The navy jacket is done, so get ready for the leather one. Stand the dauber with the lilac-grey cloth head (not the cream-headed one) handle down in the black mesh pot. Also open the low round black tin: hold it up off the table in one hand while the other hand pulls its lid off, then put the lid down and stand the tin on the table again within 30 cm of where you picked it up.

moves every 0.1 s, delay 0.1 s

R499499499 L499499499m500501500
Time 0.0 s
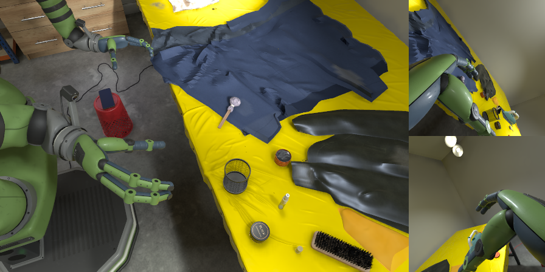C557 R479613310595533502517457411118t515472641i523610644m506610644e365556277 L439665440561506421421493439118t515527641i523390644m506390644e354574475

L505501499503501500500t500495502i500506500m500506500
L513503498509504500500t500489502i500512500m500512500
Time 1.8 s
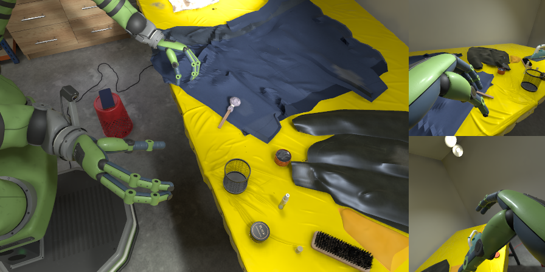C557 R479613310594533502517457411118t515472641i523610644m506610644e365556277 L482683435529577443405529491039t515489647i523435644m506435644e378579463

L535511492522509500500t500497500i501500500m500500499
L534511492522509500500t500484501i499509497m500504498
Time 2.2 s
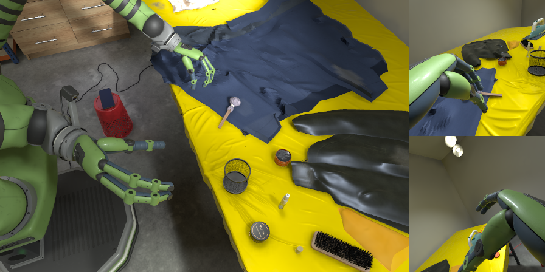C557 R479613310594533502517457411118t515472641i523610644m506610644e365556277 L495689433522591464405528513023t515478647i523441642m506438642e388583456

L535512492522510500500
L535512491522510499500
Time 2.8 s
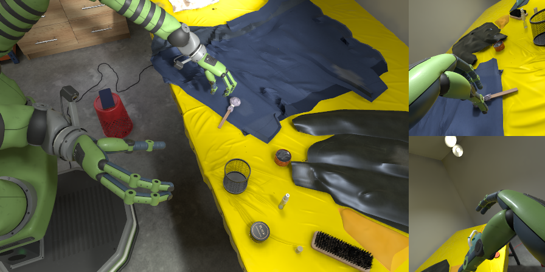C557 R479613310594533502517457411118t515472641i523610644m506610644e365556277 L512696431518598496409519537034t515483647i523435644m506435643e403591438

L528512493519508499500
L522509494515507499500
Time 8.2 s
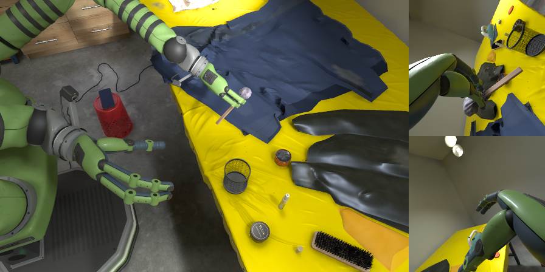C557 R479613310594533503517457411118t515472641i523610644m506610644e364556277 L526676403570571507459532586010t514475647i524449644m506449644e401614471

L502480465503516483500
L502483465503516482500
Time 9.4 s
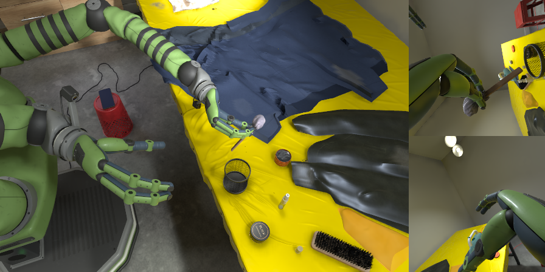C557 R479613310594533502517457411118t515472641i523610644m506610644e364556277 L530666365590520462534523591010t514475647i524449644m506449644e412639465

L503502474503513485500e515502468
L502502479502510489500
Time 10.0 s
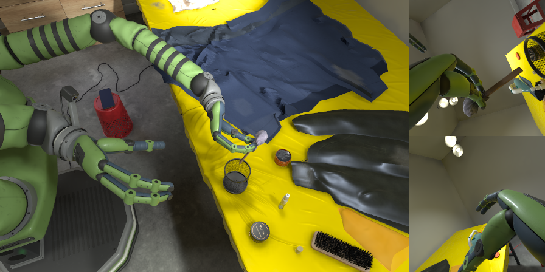C557 R479613310594533502517457411118t515472641i523610644m506610644e365556277 L531666354585505447552513585010t514475647i524449644m506449644e418641452

L498501500
L496511498499500501500
L494524496498500502500
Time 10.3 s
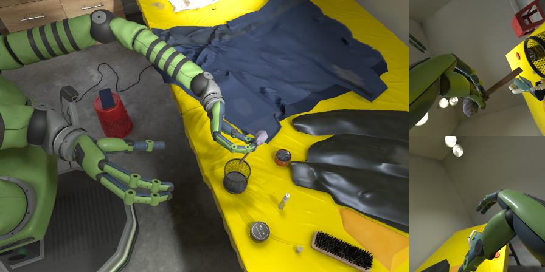C557 R479613310594533502517457411118t515472641i523610644m506610644e364556277 L531666354585505447552513585010t514475647i524449644m506449644e418641452

L492536495497500502500
L491542495497500502500
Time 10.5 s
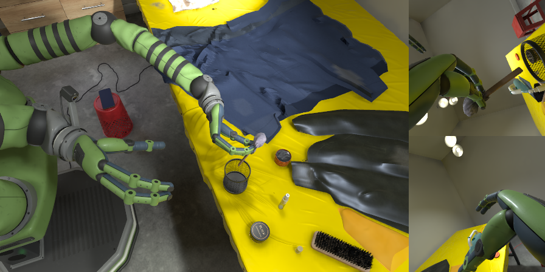C557 R479613310594533502517457411118t515472641i523610644m506610644e364556277 L530668354585506447552513584010t514475647i524449644m506449644e418644452

L491545497
L491544498499500501500
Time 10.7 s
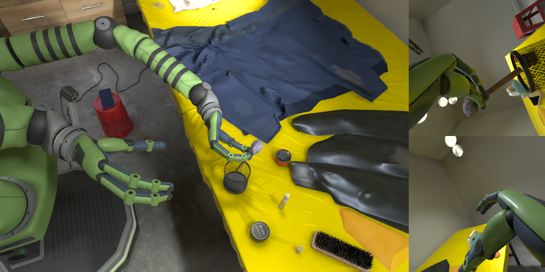C557 R479613310594533502517457411118t515472641i523610644m506610644e364556277 L529675353585506447552516584010t514475647i524449644m506449644e419649452

L493537498
L494529499e499524499
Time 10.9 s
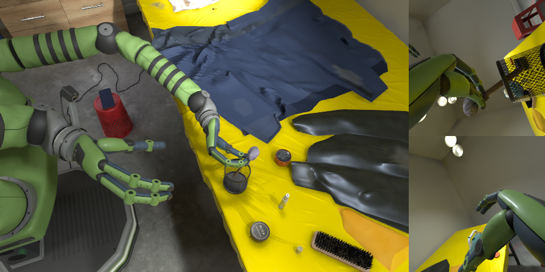C557 R479613310594533502517457411118t515472641i523610644m506610644e364556277 L528685352585506447551517584010t514475647i524449644m506449644e419654452

L496522499e498519499
L497517500
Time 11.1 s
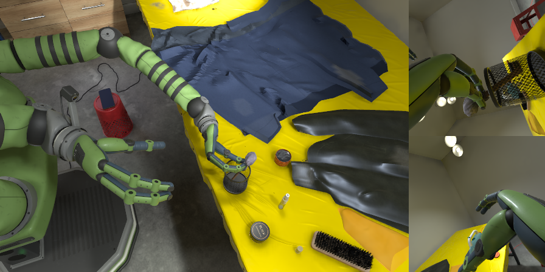C557 R479613310594533502517457411118t515472641i523610644m506610644e364555277 L527691352584506447552517584010t514475647i524449644m506449644e419658452

L498510500
hold
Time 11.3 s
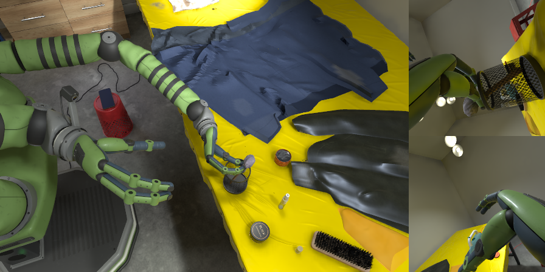C557 R479613310594533502517457411118t515472641i523610644m506610644e365555277 L526694352585506447551518584010t514475647i524449644m506449644e418661452

hold
hold
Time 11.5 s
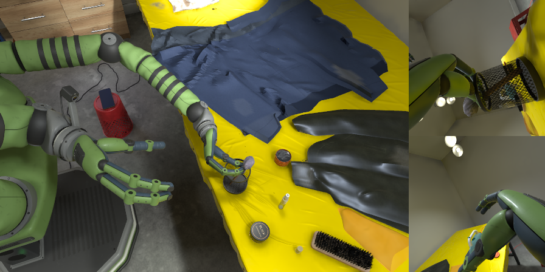C557 R479613310594533502517457411118t515472641i523610644m506610644e365555277 L526696352584506447551518584010t514475647i524449644m506449644e418662452

Lt501494500i499503499m500502499
Lt501500500i501500500m500501500
Lt500501500i500499500m500499500
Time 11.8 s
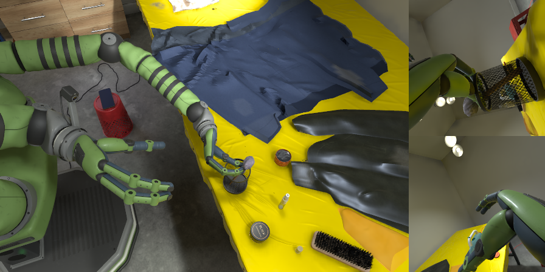C557 R479613310594533502517457411118t515472641i523610644m506610644e365555277 L526696352584506447551518584010t514475647i524449644m506449644e418662452

Lt500502500i500498500m500498500
Lt500502500m500497499
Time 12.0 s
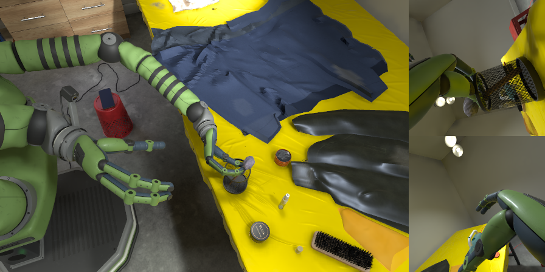C557 R479613310594533502517457411118t515472641i523610644m506610644e365555277 L526696352584507447551518584012t515476646i524448644m506449645e418662452

Lt500503500i500497499m500497499
Lt500508500i500490500m500491500
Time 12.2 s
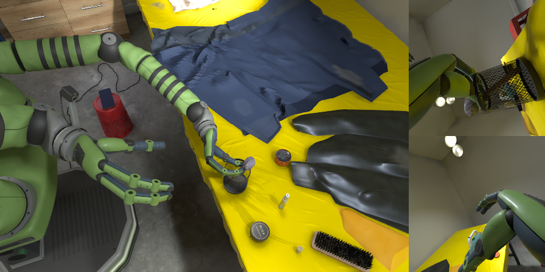C557 R479613310594533502517457411118t515472641i523610644m506610644e365555277 L526696352585507447551518584014t514476646i524447644m506447644e418662452

Lt501509500i500488500m500492500
L499499500t501508500i499489500
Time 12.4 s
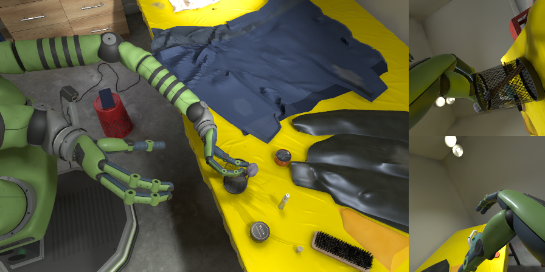C557 R479613310594533502517457411118t515472641i523610644m506610644e365555277 L526696352585507447551518584019t514479646i524444643m506444644e418662452

Li499495500
L497494502t502506500i500499500m500498500
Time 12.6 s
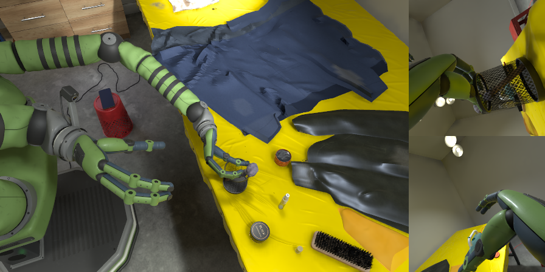C557 R479613310594533502517457411118t515472641i523610644m506610644e365555277 L526696351584507447551518584030t514483647i523437644m506439644e418662452

L493486505t501500500i501500500
L486477509t501502500i500498500m500497500
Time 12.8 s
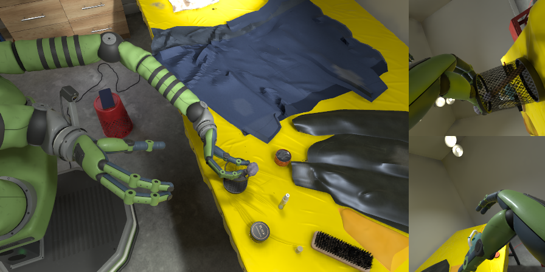C557 R479613310594533502517457411118t515472641i523610644m506610644e365555277 L526696352585507447551517584035t514486647i523434644m507438644e418661452

L479470512t500509499i500488501m500488501
L473467516t500519497i500479500m500479500
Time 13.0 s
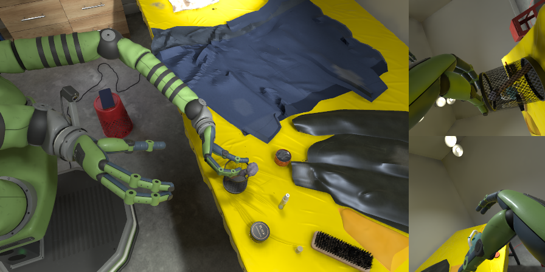C557 R479613310594533502517457411118t515472641i523610644m506610644e365555277 L525693352585506447551517584036t515487647i523435644m507437644e417659455

L468466518t500520497i500479500m500476500
L468469518
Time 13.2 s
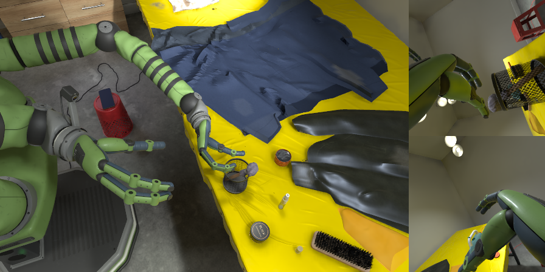C557 R479613310594533503517457411118t515472641i523610644m506610644e365555277 L520687355585506447551517584056t515495646i523423644m507426645e415655461

L474475515i500494500
L482483510
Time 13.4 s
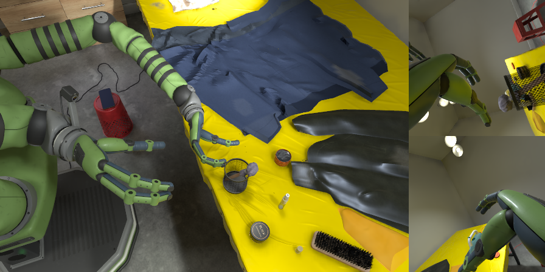C557 R479613310594533503517457411118t515472641i523610644m506610644e365555277 L514681359585506447551517584080t515507644i523411644m507411644e411651468

hold
hold
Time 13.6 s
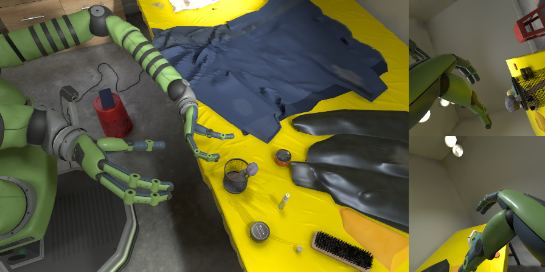C557 R479613310594533502517457411118t515472641i523610644m506610644e365555277 L511678361585506447551517584084t515509643i523410644m507410644e409649472

hold
hold
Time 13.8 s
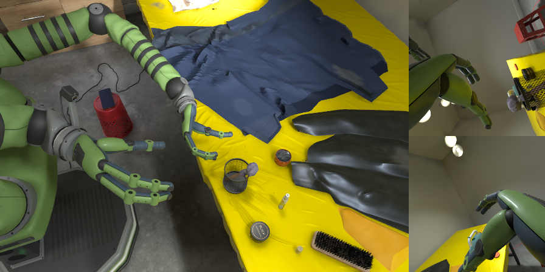C557 R479613310594533502517457411118t515472641i523610644m506610644e365555277 L510677361585506447551517584084t515509643i523410644m507410644e409648473

Rm500499500
Ri497500500m499482499
Ri495500500m498446483
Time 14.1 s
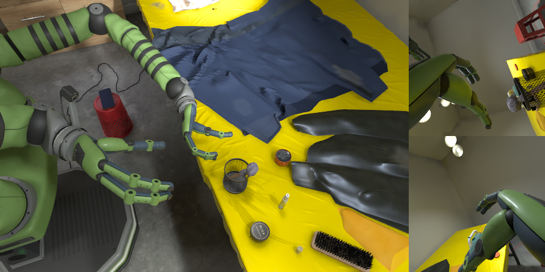C557 R479613310594533502517457411118t515472641i523610644m506610644e365555277 L510677361585506447551517584084t515509643i523410644m507410644e409648473

Ri493500500m500431455
Rm502446442
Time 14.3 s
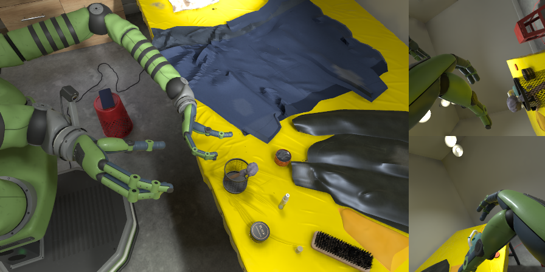C557 R479613310594533502517457411112t515472641i520610644m505587641e365555277 L510677361585506447551517584084t515509643i523410644m507410644e409648473

Ri497500500m502477462
Rm501495485
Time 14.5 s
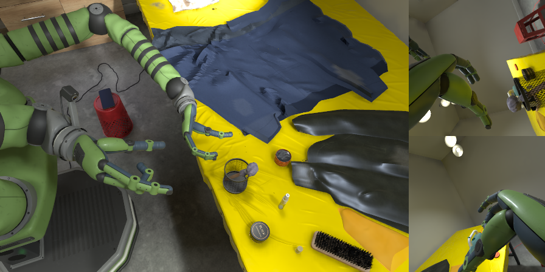C557 R479613310594533502517457411086t515472641i516610644m506536593e365555277 L510677361585506447551517584084t515509643i523410644m507410644e409648473

Rm500499493
hold
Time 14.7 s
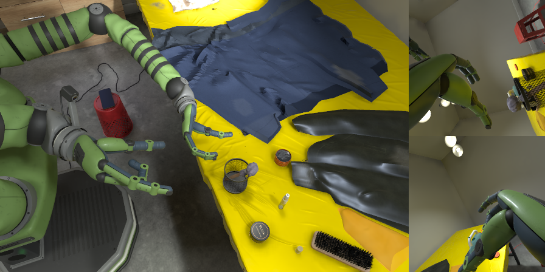C557 R479613310594533502517457411085t515472641i515610644m506534587e365555277 L510677361585506447551517584084t515509643i523410644m507410644e409648473

R505503498501498500500t500506502i500494500
R517511493502494501500t500511502i500489500
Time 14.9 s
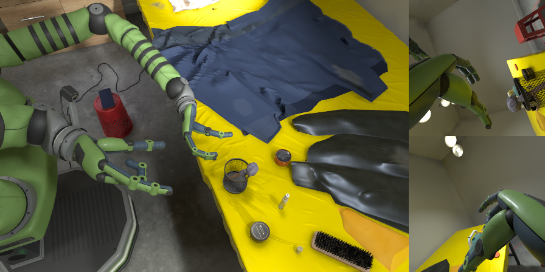C557 R479613310594533503517457411085t515472641i515610644m506534582e365555277 L510677361585506447551517584084t515509643i523410644m507410644e409648473

R532520488503490502500i500488500m500500499
R543528484503486503500t500508503i500489500
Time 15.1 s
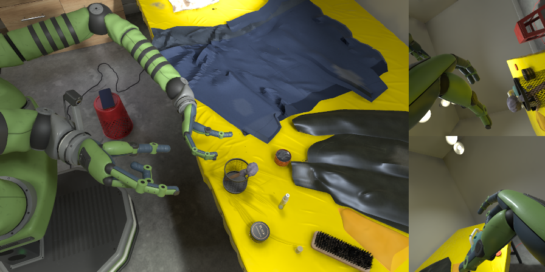C557 R483615309594533507521458412072t515481643i515602644m506534582e366555277 L510677361585506447551517584084t515509643i523410644m507410644e409648473

R549534482504484503500t500503502i500495500
R551538480505482503500i500496500
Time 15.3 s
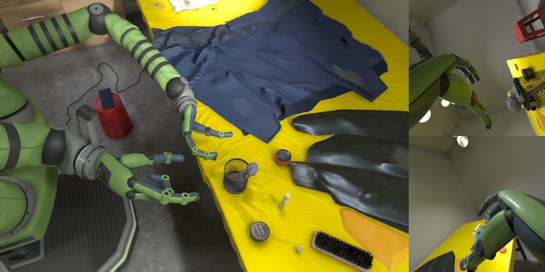C557 R491620306593535515529460413066t515484644i515596644m506534581e369556277 L510677361585506447551517584084t515509643i523410644m507410644e409648473

R550541479505481504500t500501498
R548544479505481504500t500501500
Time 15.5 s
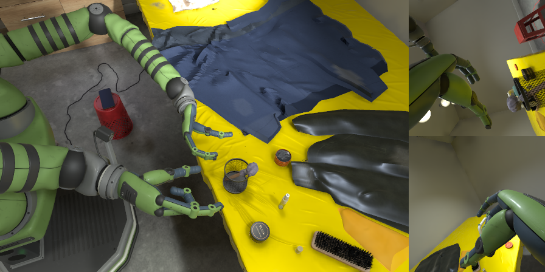C557 R500627304590536526539464416064t515485645i515594644m506534581e376556276 L510677361585506447551517584084t515509643i523410644m507410644e409648473

R544547479505480504500t500503499
R542550480505480504500t500505502i500495500m500500499
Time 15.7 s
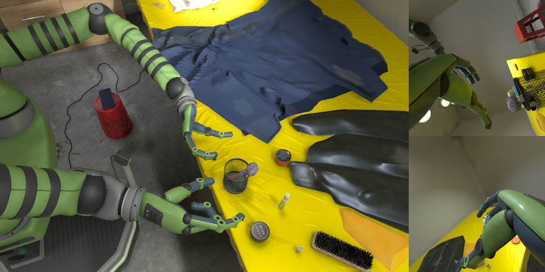C557 R508635301585537537550467420063t515486644i515593644m506534581e383558275 L510677361585506447551517584084t515509643i523410644m507410644e409648473

R538553480506479504500t500500501i499500500m500499500
R534557480506479505500t500501498m500500501
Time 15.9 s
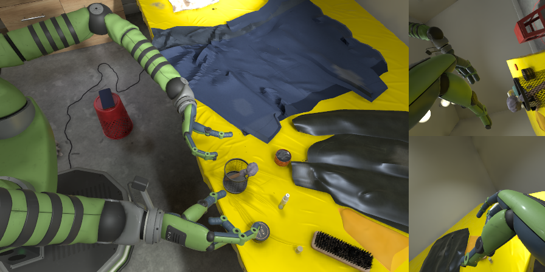C557 R515644298579538549560471425060t515488646i515591644m506534580e393562273 L510677361585506447551517584084t515509643i523410644m507410644e409648473

R529560481506478505500t500502498i500503500m500500501
R524562482506478505500t500503498
